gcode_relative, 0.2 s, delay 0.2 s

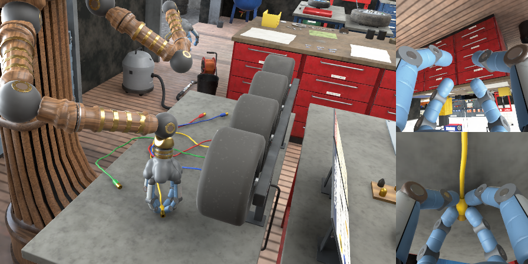R 692 -371 22, 11 -19 -97, 96 -24 16, 19, tips 0 -19 174, 19 0 174, 1 20 175, -20 -1 175. L 335 801 247, 27 57 -77, -92 -9 -39, 47, tips 0 34 179, 33 0 178, 0 -33 179, -33 0 178. Base. Camera 1043 -1259 829, -24 85 -47, 94 33 10

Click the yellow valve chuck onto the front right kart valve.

T1 G91 G1 X-5.2 Y10.7 Z41.2 A1.4 B-3.8 C3.2 S4.9
T1 M100 (thumb) 0.0 0.2 -0.7
T1 M100 (index) -0.4 0.8 -0.4
T1 M100 (middle) 0.0 0.0 -0.5
T1 M100 (ring) 0.5 0.0 -0.5
T2 G91 G1 X-0.9 Y0.1 Z0.2 A0.0 B0.0 C0.0 S47.3
